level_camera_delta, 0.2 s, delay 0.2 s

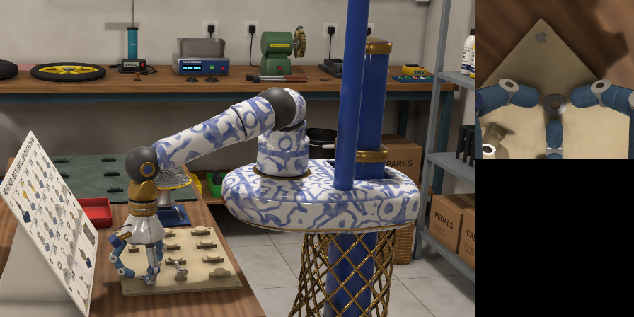R -173 689 1410, 1 100 0, -48 1 88, 35, tips 0 -25 132, 22 13 132, -22 12 133. Base. Camera 689, 1 28 96, 100 -4 0

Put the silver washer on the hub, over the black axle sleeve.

R500501500500500500490t500505500i496498500m505498500 B500500500
